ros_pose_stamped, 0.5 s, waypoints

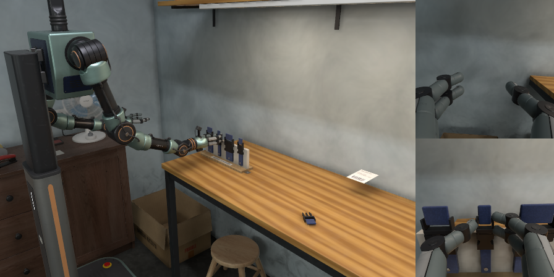R 674 -217 131, 100 1 1, 1 -100 3, 21, tips 0 -19 145, 12 19 146, -12 19 146. L 527 281 151, 100 3 -1, 3 -100 0, 64, tips 0 41 146, 12 -40 147, -12 -40 147. Base. Camera -413 -1540 724, 58 75 -33, 79 -62 -2
right_pose: {position: {x: 0.6744, y: -0.2171, z: 0.1306}, orientation: {x: 0.703, y: 0.013, z: 0.711, w: 0.007}}
right_gripper: {position: 0.0208}
right_thumb: {thumb_x: 0.0000, thumb_y: -0.0192, thumb_z: 0.1450}
right_index: {index_x: 0.0115, index_y: 0.0190, index_z: 0.1458}
right_middle: {middle_x: -0.0115, middle_y: 0.0186, middle_z: 0.1456}
left_pose: {position: {x: 0.5272, y: 0.2806, z: 0.1513}, orientation: {x: -0.711, y: -0.011, z: -0.703, w: 0.009}}
left_gripper: {position: 0.0638}
left_thumb: {thumb_x: 0.0000, thumb_y: 0.0411, thumb_z: 0.1457}
left_index: {index_x: 0.0115, index_y: -0.0398, index_z: 0.1467}
left_middle: {middle_x: -0.0115, middle_y: -0.0398, middle_z: 0.1470}
base: {forward: 0.0000, left: 0.0000, turn_left: 0.000}

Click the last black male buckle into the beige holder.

right_pose: {position: {x: 0.6744, y: -0.2171, z: 0.1346}, orientation: {x: 0.711, y: 0.014, z: 0.703, w: 0.001}}
right_gripper: {position: 0.0062}
right_thumb: {thumb_x: 0.0000, thumb_y: 0.0101, thumb_z: 0.1296}
right_index: {index_x: 0.0115, index_y: -0.0041, index_z: 0.1367}
right_middle: {middle_x: -0.0115, middle_y: -0.0034, middle_z: 0.1366}
left_pose: {position: {x: 0.5282, y: 0.2800, z: 0.1511}, orientation: {x: -0.709, y: -0.010, z: -0.705, w: 0.010}}
left_gripper: {position: 0.0634}
left_thumb: {thumb_x: 0.0000, thumb_y: 0.0413, thumb_z: 0.1457}
left_index: {index_x: 0.0115, index_y: -0.0400, index_z: 0.1467}
left_middle: {middle_x: -0.0115, middle_y: -0.0400, middle_z: 0.1469}
base: {forward: 0.0001, left: 0.0001, turn_left: 0.000}
